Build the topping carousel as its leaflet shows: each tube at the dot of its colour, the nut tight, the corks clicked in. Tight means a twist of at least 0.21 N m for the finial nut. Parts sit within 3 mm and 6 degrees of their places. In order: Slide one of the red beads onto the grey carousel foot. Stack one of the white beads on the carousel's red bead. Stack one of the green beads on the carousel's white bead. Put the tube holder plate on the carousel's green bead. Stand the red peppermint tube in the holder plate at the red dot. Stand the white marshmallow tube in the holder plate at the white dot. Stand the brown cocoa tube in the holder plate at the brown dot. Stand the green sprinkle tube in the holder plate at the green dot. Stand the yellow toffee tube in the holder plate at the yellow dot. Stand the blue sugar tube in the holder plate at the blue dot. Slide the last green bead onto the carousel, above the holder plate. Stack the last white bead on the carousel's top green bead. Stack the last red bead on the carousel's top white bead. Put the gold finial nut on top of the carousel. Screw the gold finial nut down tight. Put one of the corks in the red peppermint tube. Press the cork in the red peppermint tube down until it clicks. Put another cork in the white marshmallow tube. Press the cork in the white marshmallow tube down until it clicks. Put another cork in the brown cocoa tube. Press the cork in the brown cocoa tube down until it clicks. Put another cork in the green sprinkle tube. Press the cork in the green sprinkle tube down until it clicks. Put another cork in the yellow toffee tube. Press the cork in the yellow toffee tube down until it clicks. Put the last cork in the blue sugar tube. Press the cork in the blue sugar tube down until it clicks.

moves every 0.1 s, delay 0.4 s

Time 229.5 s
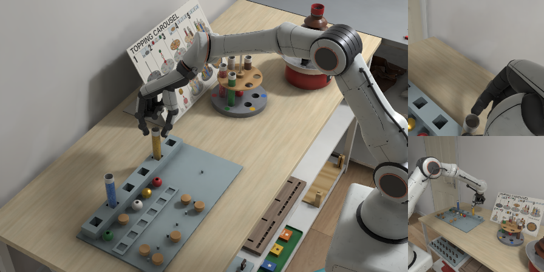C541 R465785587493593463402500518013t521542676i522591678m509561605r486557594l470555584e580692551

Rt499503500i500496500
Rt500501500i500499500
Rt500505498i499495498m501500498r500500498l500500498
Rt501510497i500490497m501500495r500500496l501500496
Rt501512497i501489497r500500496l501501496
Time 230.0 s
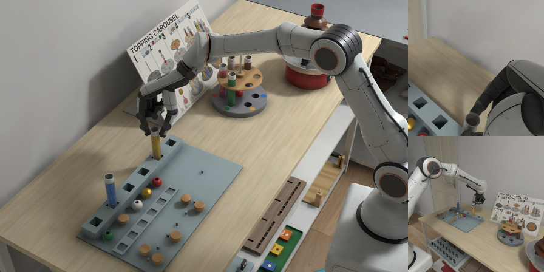C541 R465785587493593463402500518010t522544677i523589679m508561605r486557594l470555585e580692551

R501497500t502512497i502489497m500500495r500500496l501501496
R501487500m500500496r500500496l501501496
R500478500m500500496r500500496
R501477500t501512497m500500496r500501496l500501497
R503482501500501500500m500500496r500501496l500501497
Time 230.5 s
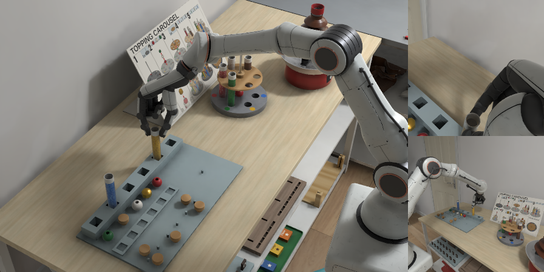C541 R465785587493593463402500518008t521545676i522587678m509562600r486557590l470556581e580692551

R509486507500503500500m500500496r499501496l500501497
R517488514500506500500m500500496r499501496l500501497
R527489523500510500500
R534489529500513499500m500502498r500502498l500501498
R538489532501515499500
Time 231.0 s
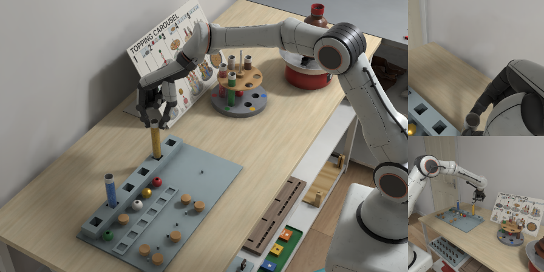C541 R465776587492593464402500520008t521546676i523587678m509562594r486558583l470558575e583689549

R539490533501515499500
R539491533501515499500m500500499r499502499
R539491534501515499500
R539490534501515499500
R539489533500514499500
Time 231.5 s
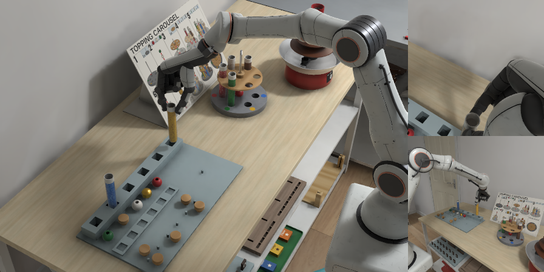C541 R481770602484593466409500541009t521546676i523587678m509564590r486560580l469559572e596682546

R539489533500514498500
R540489534501515498500
R538489533501514499500
R538488533500514499500
R538487533500514499500
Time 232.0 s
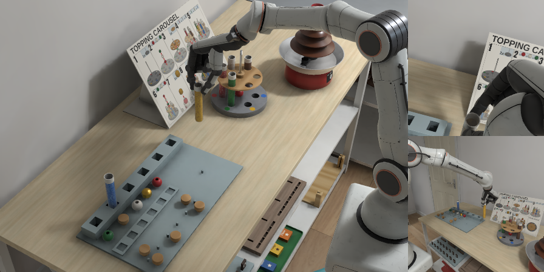C541 R502765620476593472424500565008t521546676i523587678m509564589r485561579l469559572e607677542

R537487534501514500500
R537487534501515500500
R535488533501514499500
R531491529501512499500
R525497524500510500500
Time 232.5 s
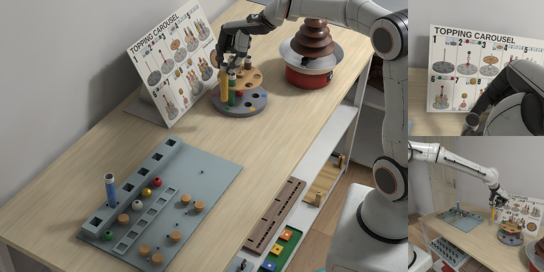C541 R522759639469593479445501583008t521546676i523587678m509564589r485561579l469559572e613675541

R516503515500507500500
R508506507501504499500
R502504502
R500501500
hold
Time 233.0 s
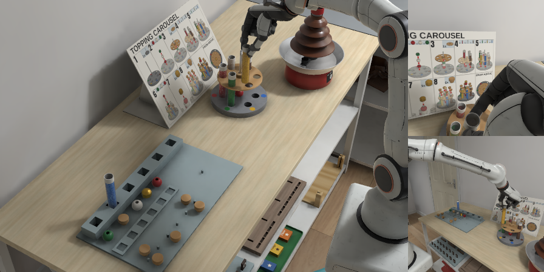C541 R538755655464592486465500594008t521546676i523587678m509564589r485561579l469559572e616676542

Rt503512497
hold
hold
R501501499
R503505500
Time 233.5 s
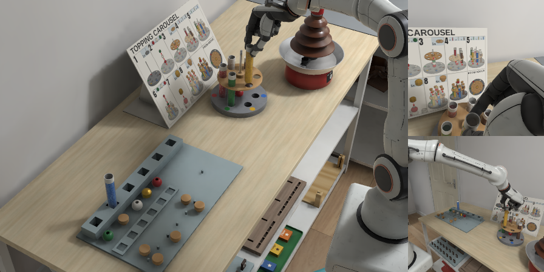C541 R539757657465593488467500594008t521546676i523587678m509564589r485561579l469559572e615676542

R503507500
R502506499
R501506499500500501500
R500508499
R500513499
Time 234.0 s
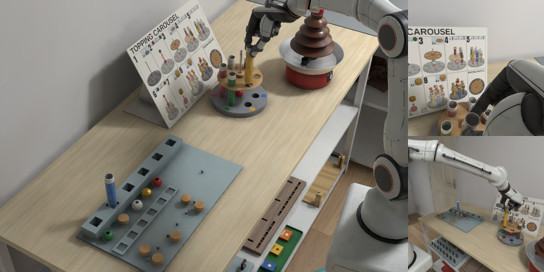C541 R540759657465593488467500594008t522546676i523587678m509564589r485561579l469559572e615676543

R501519499
R501524499
R501527499
R501528499
R501527499
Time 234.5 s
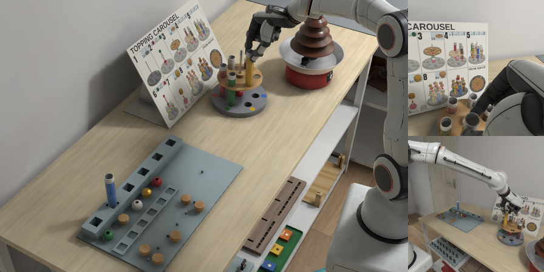C541 R540764657464593488467500594008t522546676i523587678m509564589r485561579l469559572e615676544

R501521499
R501514499
R501509499t500511497i501488496
R500507499
R500505499
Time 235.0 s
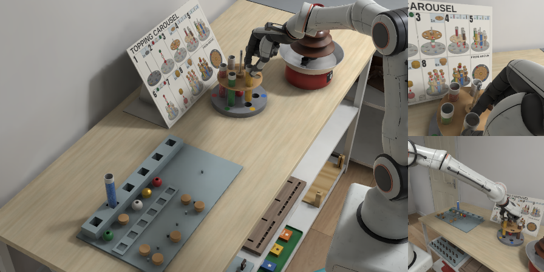C541 R540779657464593487467500594008t522546676i523587678m509564589r485561579l469559572e613678549

hold
hold
Rt502511497i502489497
Rt501505499i501495499
Rt500499500i499500500
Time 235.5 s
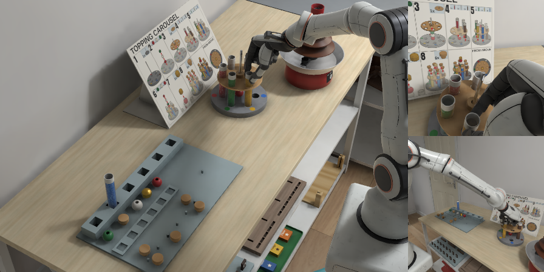C541 R540784657464593488467500594008t521546676i522587678m509564589r485561579l469559572e612679551

Ri500501500
Rt500499500i500501500
Rt500498500i500502500
Rt500497500i499503500
Rt500494500i499506500m500500503r500499502l500499502
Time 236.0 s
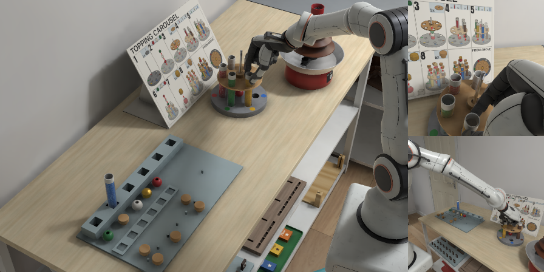C541 R540784657464593488467500594011t521544676i522588678m509564589r485561579l469559572e612679550

Rm500498510r500497509l501497508
Ri500503500m500499507r500498506l501498505
R500497499m500497507l501498508
R500489498m500498506r501498505l501499506
R499481495500499500500
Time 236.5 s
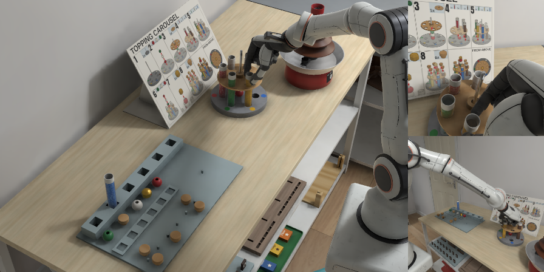C541 R540784657464593488467500594019t521538676i521595678m509563593r486559583l469558575e612679550

R496477487500497499500m499500503r500498504
R490479477500495499500m499501502r500500503
R483481466501493500500m500501502l500500501
R477485459501490500500r500501502
R472488457500489499500m500501502
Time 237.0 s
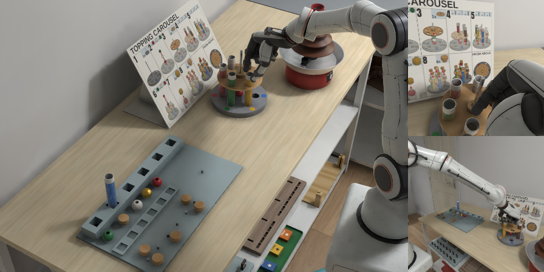C541 R539778654465593487465500594019t521537676i521596678m509560602r486556591l470556584e614677547

R469491458500489499500m499501502
R467493459500489500500m499501502
R466494460499488500500m500501501
R464496460499488499500
R464497462500489499500
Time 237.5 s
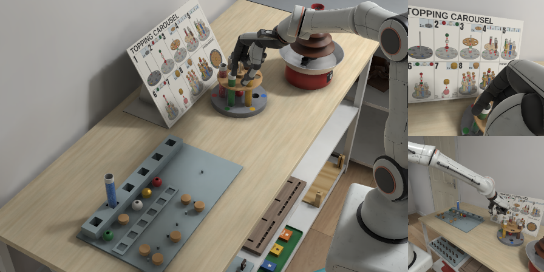C541 R526770633468593483450499587020t521537676i521596678m509561605r486557594l470556585e615674535

R463497462500489500500
R463497463500489500500
R462498462500488500500
R463499463500489500500
R463498462500489500500
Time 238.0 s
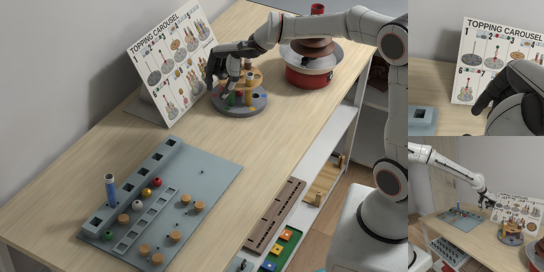C541 R507769612475594478433499574020t521537676i522596678m509561605r486557594l470556585e612674532

R464498461500489500500
R464499461500489501500
R463499461500489501500
R464499461500489501500
R465499461500489501500
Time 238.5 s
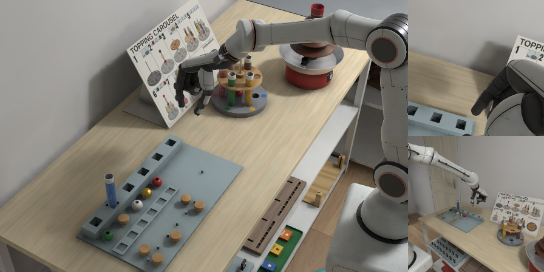C541 R487768591482595474419500558020t521537676i522596678m509561605r486557594l470556585e605675532

R465499460500489501500
R465500460500489501500
R465501460501489501500
R465501460501489501500
R465502460500489501500
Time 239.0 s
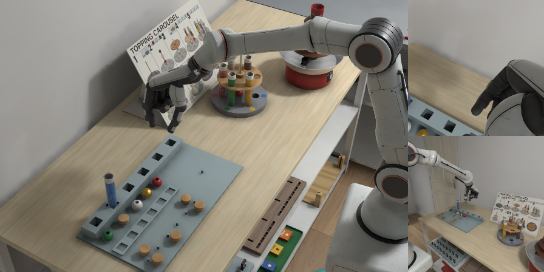C541 R467768570488595472408500540020t521537676i522596678m509561605r486557594l470556585e595678533

R466503462500490501500
R468505463500491501500
R471506467500492501500
R479507477500494501500
R488507487500496501500
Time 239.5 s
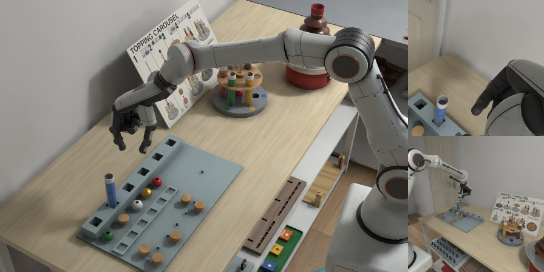C541 R448770548495596472402501520020t521537676i522596678m509561605r486557594l470556585e580685532

R495503494
hold
hold
hold
R501500501
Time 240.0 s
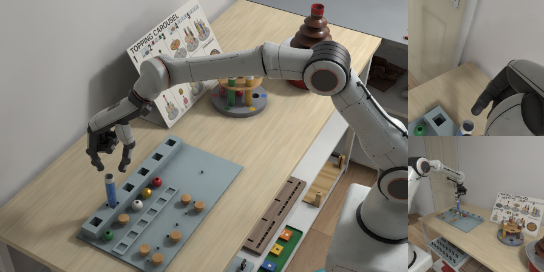C541 R438773536498596473400501509020t521537676i522596678m509561605r486557594l470556585e571692530

hold
R501500502
hold
hold
R501500500
